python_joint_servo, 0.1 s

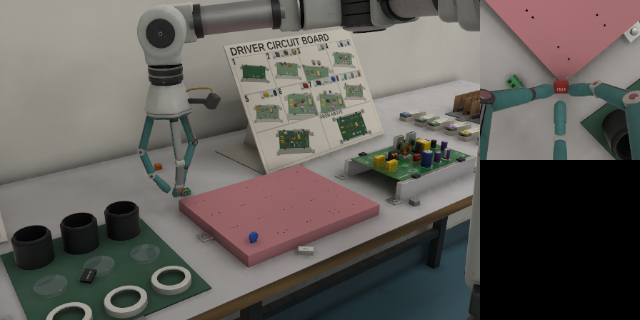R joints 80 49 -86 81 -97 85 130, 585 -256 44, -1 0 -100, 13 99 -1, 16, tips 0 -14 200, 14 10 200, -11 6 199. Torso joints 349. Base. Camera 47 425 457, 46 -80 -38, -87 -50 0
arm.servo_j([1.402, 0.849, -1.496, 1.415, -1.698, 1.478, 2.266])
arm.gripper.move(0.016)
arm.move_thumb(0.000, -0.014, 0.200)
arm.move_index(0.014, 0.010, 0.200)
arm.move_middle(-0.011, 0.006, 0.199)
torso.move(0.349)
base.move(0.000, 0.000, 0.000)

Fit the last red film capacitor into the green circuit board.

arm.servo_j([1.402, 0.859, -1.498, 1.436, -1.695, 1.478, 2.338])
arm.gripper.move(0.001)
arm.move_thumb(0.000, -0.011, 0.199)
arm.move_index(0.011, 0.006, 0.199)
arm.move_middle(-0.010, 0.006, 0.199)
